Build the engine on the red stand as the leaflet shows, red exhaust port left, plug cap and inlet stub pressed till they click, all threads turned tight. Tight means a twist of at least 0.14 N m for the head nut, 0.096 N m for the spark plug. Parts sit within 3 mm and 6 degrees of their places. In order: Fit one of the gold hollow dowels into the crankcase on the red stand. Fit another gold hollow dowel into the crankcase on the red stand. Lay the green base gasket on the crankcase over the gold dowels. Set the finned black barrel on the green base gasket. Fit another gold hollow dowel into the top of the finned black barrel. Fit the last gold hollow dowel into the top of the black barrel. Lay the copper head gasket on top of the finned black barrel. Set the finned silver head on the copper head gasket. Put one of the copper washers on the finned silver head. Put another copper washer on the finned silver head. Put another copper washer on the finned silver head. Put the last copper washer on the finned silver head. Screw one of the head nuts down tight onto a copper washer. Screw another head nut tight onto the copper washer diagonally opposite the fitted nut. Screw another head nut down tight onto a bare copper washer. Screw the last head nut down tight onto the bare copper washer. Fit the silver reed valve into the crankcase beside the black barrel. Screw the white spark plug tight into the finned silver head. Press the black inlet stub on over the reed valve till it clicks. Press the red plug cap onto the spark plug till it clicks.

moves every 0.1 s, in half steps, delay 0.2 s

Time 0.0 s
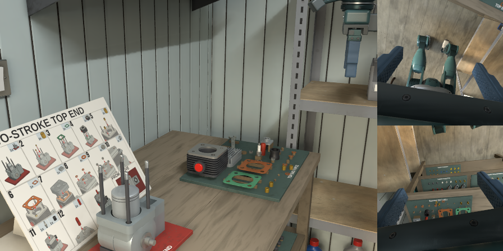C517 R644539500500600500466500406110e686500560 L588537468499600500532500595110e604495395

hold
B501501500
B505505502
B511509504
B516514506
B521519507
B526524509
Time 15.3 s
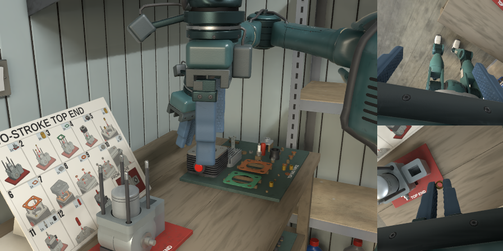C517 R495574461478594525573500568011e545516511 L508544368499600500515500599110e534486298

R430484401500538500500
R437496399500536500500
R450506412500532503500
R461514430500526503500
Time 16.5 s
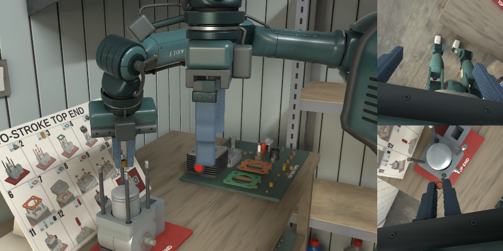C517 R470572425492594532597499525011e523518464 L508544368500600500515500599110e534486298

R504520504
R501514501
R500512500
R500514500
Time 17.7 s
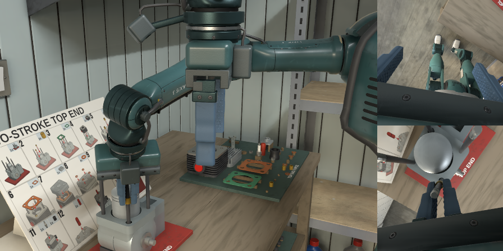C517 R471592426491594534597500525011e523528464 L508544368500600500515500599110e534486298

R500526500
R500516500
R500508500
R501506499
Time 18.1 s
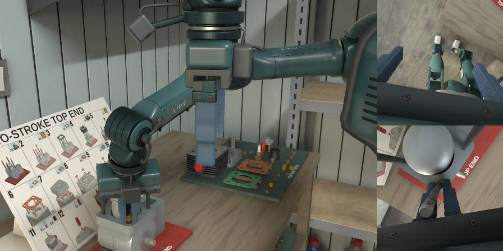C517 R470601426491594534597500525011e523533463 L508544368500600500515500599110e534486298

R501504499
R500502500
hold
R500500500
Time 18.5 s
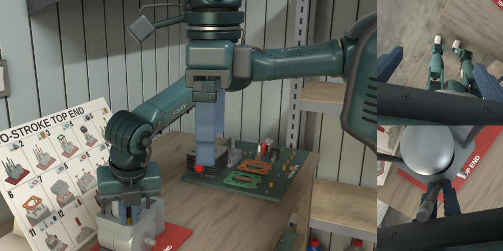C517 R470603426491594534597500525011e523534463 L508544368500600500515500599110e534486298

R500500500499500499510
R500500500499500499508
hold
hold
hold
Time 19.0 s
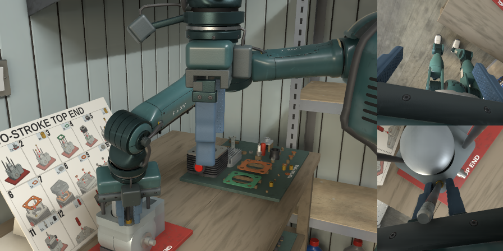C517 R470603426491594533597500525019e523534463 L508544368500600500515500599110e534486298

hold
R500480500
R500460500
R500442500
R500436500
R499430501501500501500
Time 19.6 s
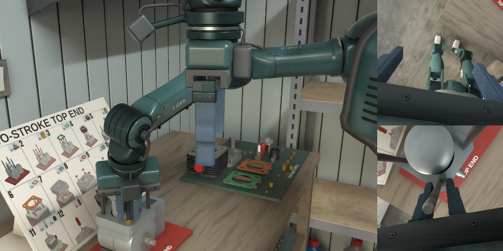C517 R470599426491594533597500525019e523532463 L508544368500600500515500599110e534486298

R500432500
R500432500
R500432500
R499430501
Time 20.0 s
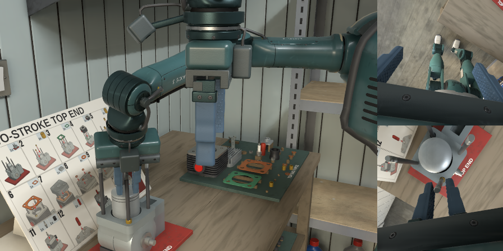C517 R471586426491594533597500525019e523524465 L508544368500600500515500599110e534486298

R500432503
R505438511
R514450526500498500500
R528480553500492500500
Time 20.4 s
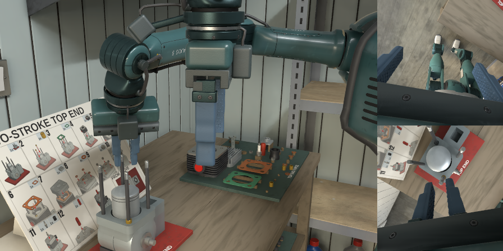C517 R471570426491594533597500525019e524517465 L508544368500600500515500599110e534486298

R542510576500486500500e522492595
R553530593500484500500
R557538600499482499500
R560542603500482497500
